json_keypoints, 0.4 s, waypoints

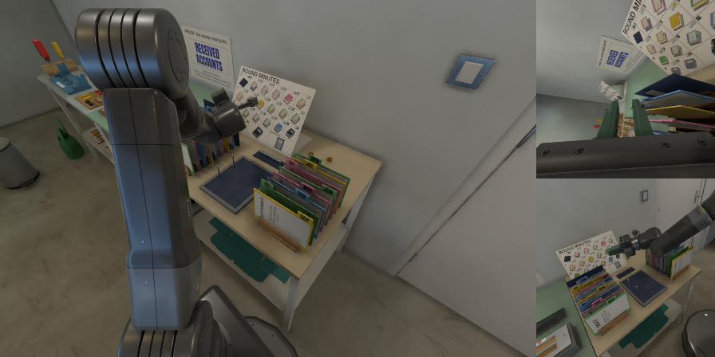R 568 -496 1066, 85 -49 -20, -33 -20 -92, 18. Base. Head -44 45. Camera -110 -58 1463, 50 -49 -71, -70 -72 0
{"arm": {"points": [466.2, -437.2, 1090.1, 574.7, -491.6, 1083.7, 561.9, -499.4, 1048.4]}, "base": [0.0, 0.0, 0.000], "head": [-0.773, 0.787]}

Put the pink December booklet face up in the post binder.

{"arm": {"points": [462.2, -476.0, 1058.1, 582.2, -479.6, 1039.0, 571.7, -509.2, 1017.1]}, "base": [-0.1, -0.2, 0.001]}
